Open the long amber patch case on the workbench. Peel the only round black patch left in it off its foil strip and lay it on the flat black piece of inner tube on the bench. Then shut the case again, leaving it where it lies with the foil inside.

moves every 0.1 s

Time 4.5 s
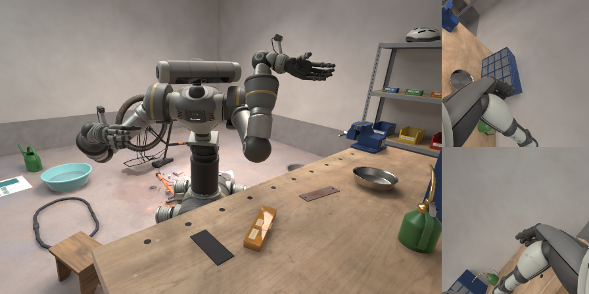C520 R433555432600491500499493400081t513490603i518589604m503590605r489590602l476588586e365607515 L575502449539484410412464468081t513510603i518411604m503411605r489410602l476412586e531572445

hold
Lm500501500
Li498500500m500516499r500509501l500502501
Li496500500m500537488r500536496l502520506
Li496500500m501548468r502554473l505545497
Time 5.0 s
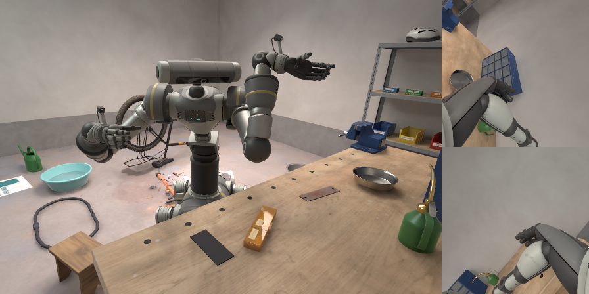C520 R433555432600491500499493400081t513490603i518589604m503590605r489590602l476588586e365607515 L575502449540484410412464468074t513510603i515411604m503437600r489433602l477423590e531572445

Li497500500m502537463r502545457l506552474
Lm502517472r502522461l504534460
Ll502512467
Lm500501494l500501487
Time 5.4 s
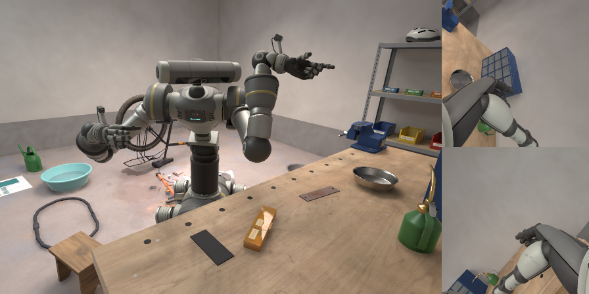C520 R433555432600491500499493400081t513490603i518589604m503590605r489590602l476588586e365607515 L575502449540484410412464468061t513511603i513411604m505463566r491467559l482468553e531572445

Lm500500496r500500498l501500498
Rm500499500 Lr500500498l500500498
Ri498500500m500484499r500491501l500498501 Ll500499497
Ri496500500m500463488r500464495l502480506 Lr500500498l500499498
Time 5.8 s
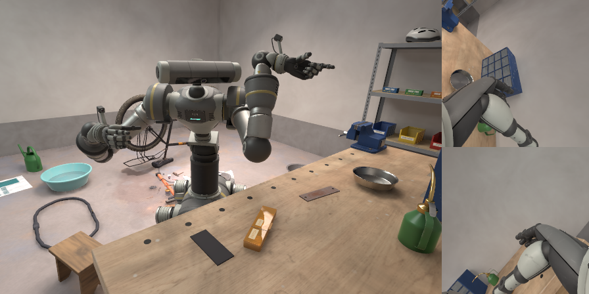C520 R433555432600491500499493400081t513490603i517589604m503581605r489585603l476586587e365607515 L575502449540484410412464468061t513511603i513411604m505463563r491467557l482467550e531572445

Ri496500500m501452468r502446473l505455497
Ri497500500m502463463r502455456l506448474
Rm502483472l504466460 Lr500499499
Rr501496480l502488467
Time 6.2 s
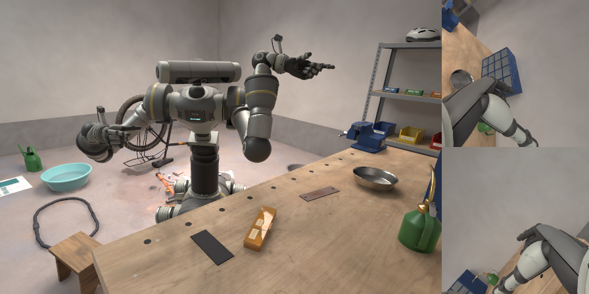C520 R433555432600491500499493400061t513490603i513589604m505537568r491533561l482532559e365607515 L575502449540484410412464468061t513511603i513411604m505463563r491466556l482467550e531572445

Rm500499494l500499487
Rm500500496r500501495l500501495
Rt500503501i500497501 L505489492499497495500t500496501i500503501
Rt500507501i500493501 L512472478498492486500t500493501i500507501e509507502
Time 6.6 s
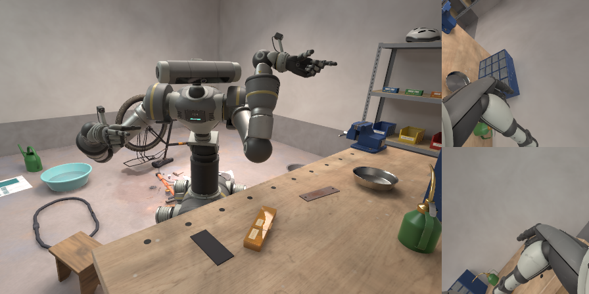C520 R433555432600491500499493400059t513491604i513587604m505537563r492534556l482533550e365607515 L577498446542481411411469465058t513509604i513413604m505463563r491466556l482467550e532572445

Rt500510501i500490501 L514463467497491480500t500490501i500510501e515510504
Rt500511500i500490500 L511462462495493478500t500494500i500507500
Rt500505500 L509464460494495477500t500498500i500501500
Rt500504500i500496500 L507469456495497477500t500487501i500513501m500500498r500500499l500500499
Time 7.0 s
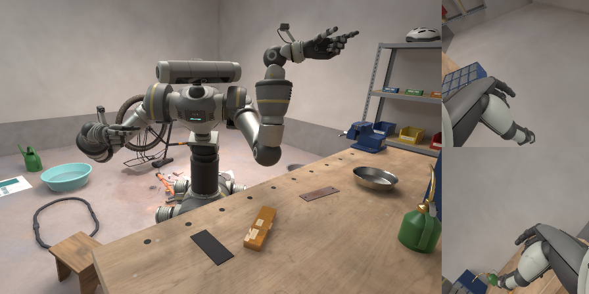C520 R433555432600491500499493400043t513501604i513576605m505537563r492534555l482533550e365607515 L582481430541462417410497456047t513501604i513420605m505463563r491466556l482467550e541576448

Rt500506500i500494500 L504474451495500476500t500498500i500501500m500500499r500501500l500501500
Rt500503500i500498500 L502479448494504475500r500501500l500501500
L502487448495507476500m500500501r500500501
L502494448496509476500r500499500
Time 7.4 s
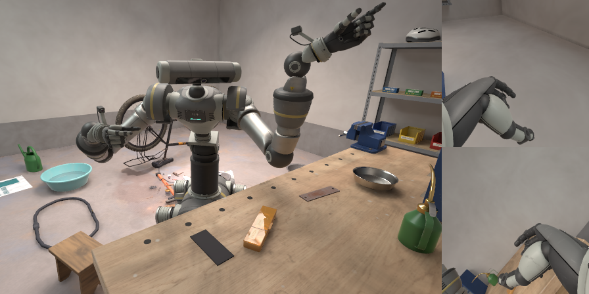C520 R433555432600491500499493400038t513505604i513573605m505537563r492534555l482533550e365607515 L584472407519446418412528461043t513499604i513422605m505463562r492467556l482468550e552579453

L502501451498512476500l500499500
L503508455500514477500
L504514461502516479500
L505518467503517480500
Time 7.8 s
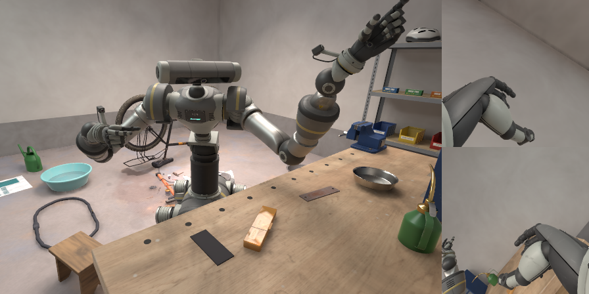C520 R433555432600491500499493400038t513505604i513573605m505537563r492534555l482533550e365607515 L584476390487446417419554478044t513499604i513422605m505463562r492466556l482467550e566580460

L506522474506518481500
L506525480509518483500
L507526486511517484500
L506527490513516484500e536478529
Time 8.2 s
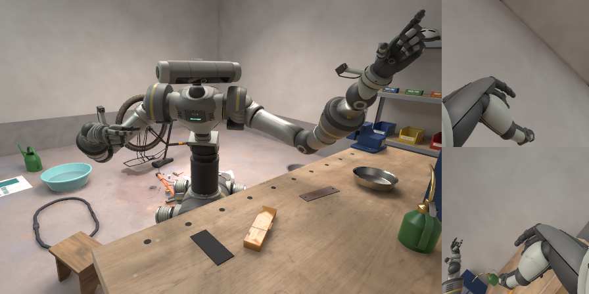C520 R433555432600491500499493400038t513505604i513573605m505537563r492534555l482533550e365607515 L586487381453465419433574507044t513499604i513422605m505463562r492466556l482467550e583574472

L505528495516515486500e529478526
L503530497519514487500e524478524
R508503495500499503500 L502529500520512488500e521477523
R520509487500498507500 L500530501522510489500e518477522
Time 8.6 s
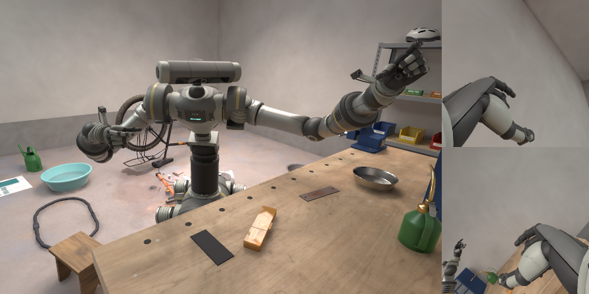C520 R436556430600494501501493400038t513505604i513573605m505537563r492534555l482533550e366606514 L587502380431502427455578544044t513499604i513422605m505463562r492466556l482467550e594564483

R527513481500497510500 L497532501524508491500
R529513480500496511500 L495531502524506492500
R529512481500496510500 L493532503524504492500
R529513481500497510500 L490535501525502493500
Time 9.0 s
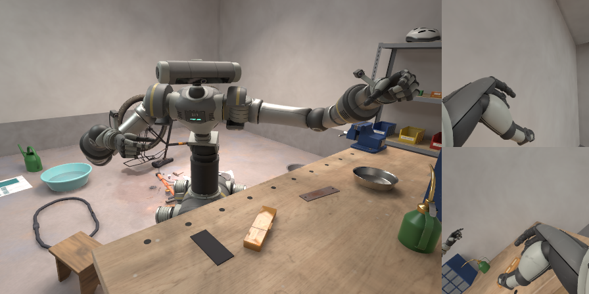C520 R449563422599510507508493401038t513505604i513573605m505537563r492534555l482533550e370604501 L584518381428535440467559574044t513499604i513422605m505463562r492466556l482467550e598556490

R529513481500497511500 L487537500526501494500
R529513481500497511500 L483537500526499495500
R529514481500497510500 L479538499525497496500
R529514481500497510500 L476539498525496496500
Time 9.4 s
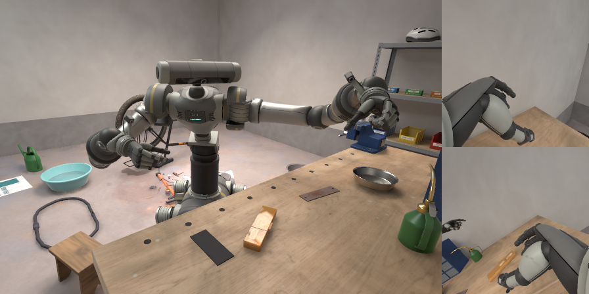C520 R461568416597523511513493401038t513505604i513573605m505537563r492534555l482533550e377602489 L578534381431556455468532589044t513499604i513422605m505463562r492466556l482467550e598554491

R528515481500497510500 L472541498526495496500
R528515481500497510500 L469542499525494497500e492498486
R528516482500497510500 L467541500524492497500e491497486
R529516482500497510500 L465540502524491496500
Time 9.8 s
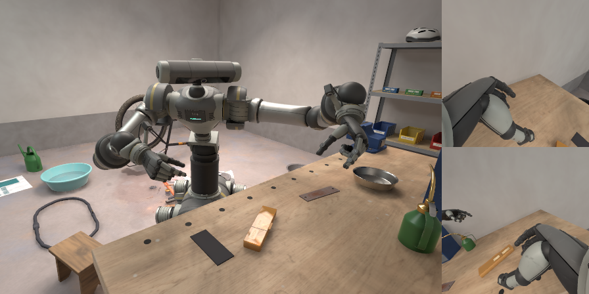C520 R474575408591538516519495402038t513505604i513573605m505537563r492534555l482533550e387598479 L565553380436573474460498592044t513499604i513422605m505463562r492466556l482467550e595553485

R528517482500497510500 L463541503523489495500
R528518482500497510500 L463541504522488494500
R528517482499497510500 L464538508520487492500
R528517482499497510500 L466535510519485491500
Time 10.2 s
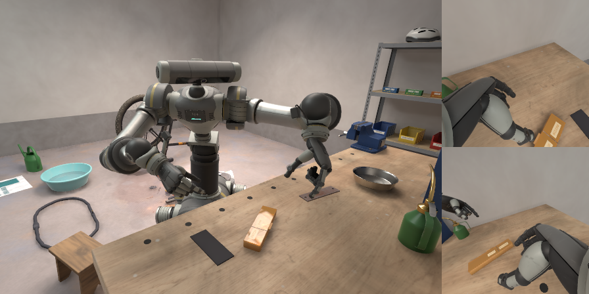C520 R488585400582553520525498403038t513505604i513573605m505537563r492534555l482533550e398594470 L547573383448585491440471575044t513499604i513422605m505463562r492466556l482467550e589554475

R527518482500497510500 L469533511517483490500
R528518482500497510500 L472531513515483488500e478497478
R528517483500497510500 L477527515513483486500e478494480
R528517483500497510500 L482522516510482484500e477497480
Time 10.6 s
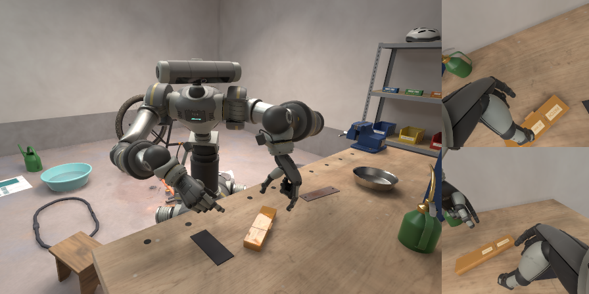C520 R501593392572565524530501405038t513505604i513573605m505537563r492534555l482533550e411588463 L536586389466594499418470549044t513499604i513422605m505463562r492466556l482467550e580554465

R520513487500498507500 L488516512507486488500e482500485
R509507494 L495507504503494495500
R501500499 L499500501
hold
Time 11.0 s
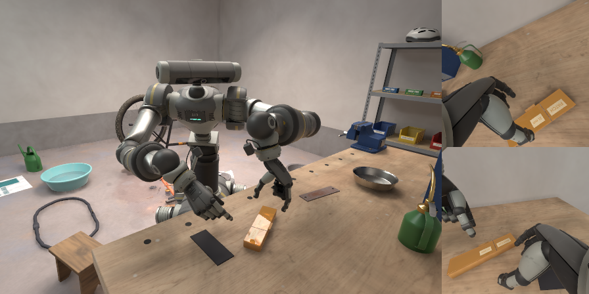C520 R504595390569568525532503405038t513505604i513573605m505537563r492534555l482533550e418585461 L534589391473596501412475540044t513499604i513422605m505463562r492466556l482467550e575554461

hold
hold
hold
R500500500 L500500500
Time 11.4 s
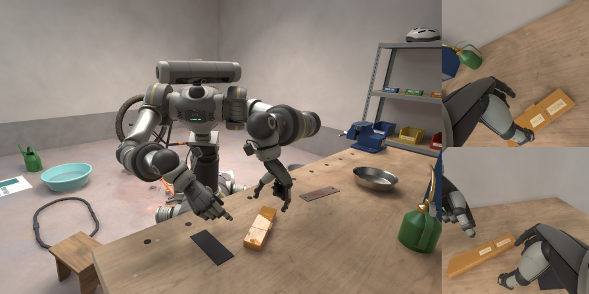C520 R504596390569568525531503405038t513505604i513573605m505537563r492534555l482533550e418585461 L534589391473596501412475540044t513499604i513422605m505463562r492466556l482467550e575554461

hold
L500501499
hold
hold
R499504500502500501500 L496512501
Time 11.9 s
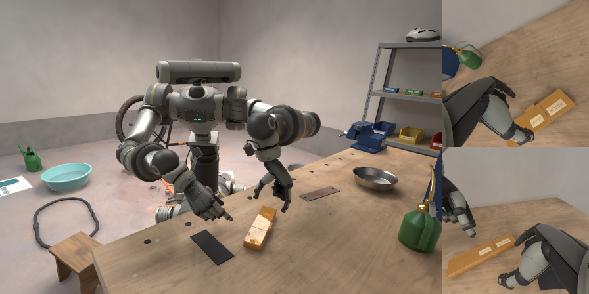C520 R504596390569568525531503405038t513505604i513573605m505537563r492534555l482533550e418585461 L534589391473596501412475540044t513499604i513422605m505463562r492466556l482467550e575554461

R498507500503500501500 L493523502
R497509499504500501500 L493527502
R497509500504500501500 L494524501
R498508501504500501500 L497520501
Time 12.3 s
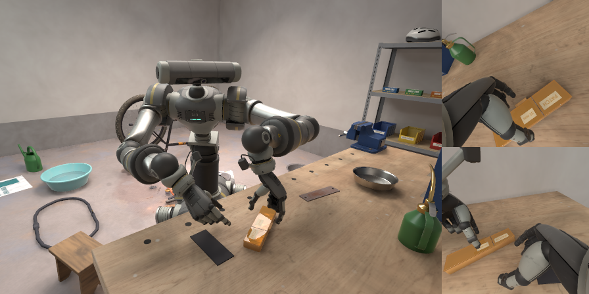C520 R503599390568568528531508405038t513505604i513573605m505537563r492534555l482533550e419585461 L531600391473596501412475540044t513499604i513422605m505463562r492466556l482467550e574559461

R498508500504500501500 L499516501
R498505500502500501500 L500514500
L500511500
L499509501
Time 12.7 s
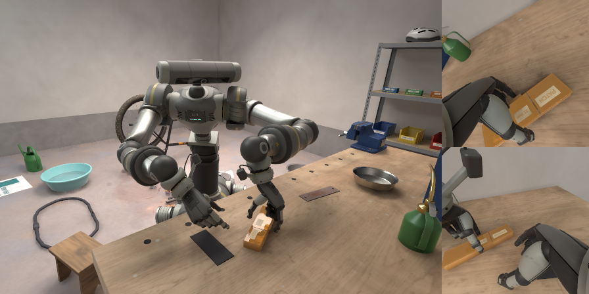C520 R502601390567568531531512406038t513505604i513573605m505537563r492534555l482533550e419585461 L531605391473596501412475540044t513499604i513422605m505463562r492466556l482467550e574561461

L499507500
hold
hold
hold
